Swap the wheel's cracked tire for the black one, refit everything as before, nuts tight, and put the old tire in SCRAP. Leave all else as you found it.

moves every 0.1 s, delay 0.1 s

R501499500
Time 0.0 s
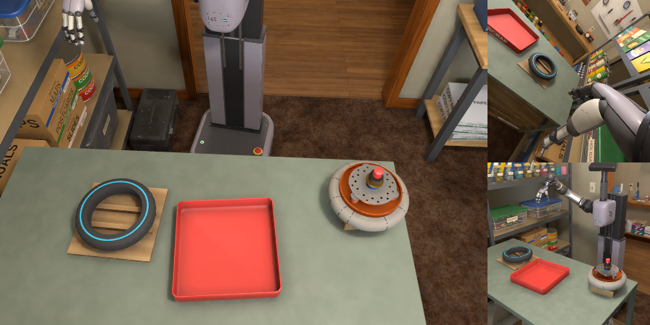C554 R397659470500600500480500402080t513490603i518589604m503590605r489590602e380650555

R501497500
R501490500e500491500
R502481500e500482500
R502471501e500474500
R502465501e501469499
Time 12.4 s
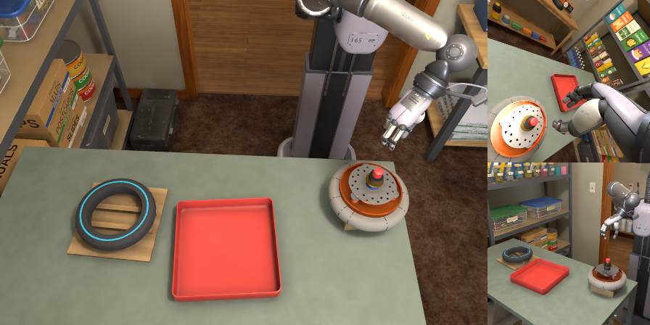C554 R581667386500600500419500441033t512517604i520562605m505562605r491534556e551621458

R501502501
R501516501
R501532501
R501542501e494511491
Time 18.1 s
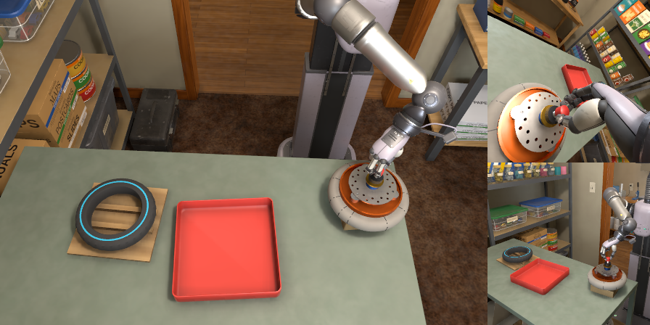C554 R581697387500600500419500441013t512526604i520551605m505552605r491537546e549629453

R499488501t503523491i498488496m500488495
R494486503500503500500t502521492i498489496m501489495
R485492507500506500500t502520492i498490496m501490495
R471504513500512500500t502519493e481495504
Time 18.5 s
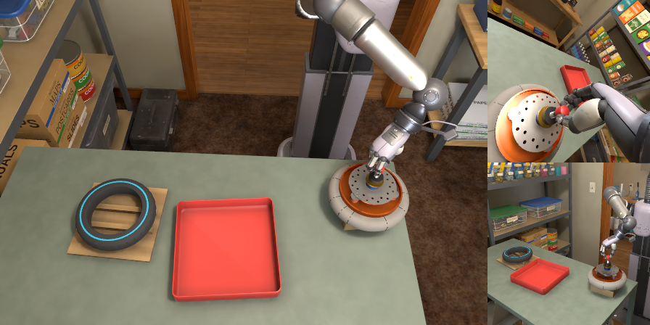C554 R580694387500600500418500442014t512526604i520551605m505552605r491537546e548628453

R455516519500519500500i498491496e472497504
R442525524500524500500t502518494i498491497m499490496e466500504
R434531527500528500500m499491496e464502504
R431534529500529500500i498492497e463504505
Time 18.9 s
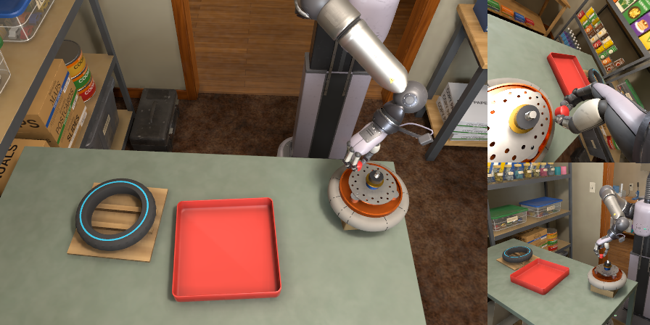C554 R566699393501600500408500460014t512525604i520551605m505552605r491537546e541627454

R430535529500530500500e463507505
R430536529501530500500e463510505
R431537529501530500500e464513505
R431538529501530501500e465515505
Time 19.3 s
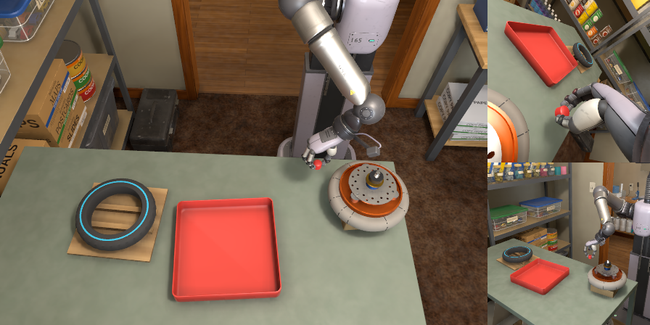C554 R544711401501600499400501491014t513525604i519552605m505552605r491537546e529628456

R432538529500530501500e465517506
R432538529500531501500e466520507
R432539529500530500500e466522508
R433539529500530500500e468524508
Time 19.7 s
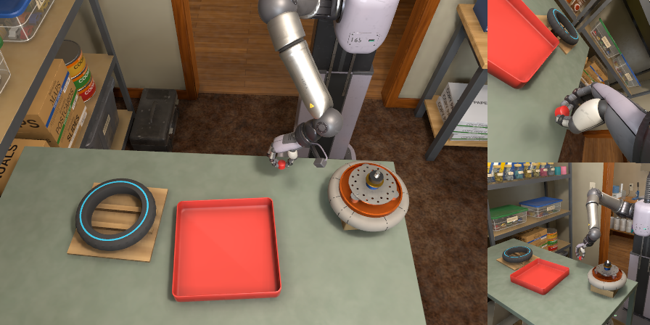C554 R522723410501600499403501524014t513525604i519552605m505552605r491537546e518633458

R435539527500529500500e470526508
R443536524500526501500e475526506
R456531519500521501500
R472524513500514501500
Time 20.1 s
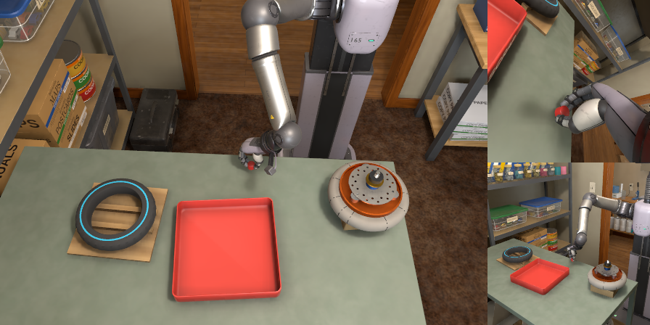C554 R501735418501600499415501553014t513525604i519552605m505552605r491537546e508641460

R486518507
R495512504t501509498i500496499m500496499
Rt500499500i500499500m500499500
R500502501500500500500t500499500i500502500m500502500
